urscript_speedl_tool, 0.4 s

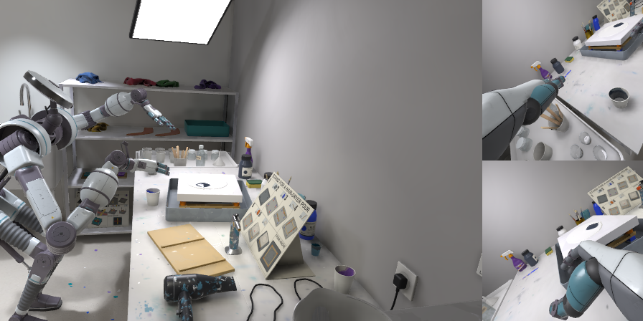R -394 628 1925, 31 45 84, 94 -1 -34, 77, tips 22 9 153, 30 106 154, 6 107 155. L -531 529 2434, 1 100 0, -99 1 17, 35, tips 73 -128 92, 38 -177 119, 6 -190 126. Base. Camera 1560, 2 27 96, 100 -8 0

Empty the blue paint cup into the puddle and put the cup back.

speedl(in_tool([-0.099, 0.093, -0.194, 0.01, -0.17, 0.01]), a=5) # right
rq_move(90) # right
set_thumb([0.000, 0.000, 0.000]) # right
set_index([0.000, 0.000, 0.000]) # right
set_middle([0.000, 0.000, 0.000]) # right
speedl(in_tool([0.000, 0.000, 0.001, 0.00, 0.00, 0.00]), a=5) # left
rq_move(179) # left
set_thumb([0.000, 0.000, 0.000]) # left
set_index([0.000, 0.000, 0.000]) # left
set_middle([0.000, 0.000, 0.000]) # left
set_base([0.000, 0.000, 0.000])
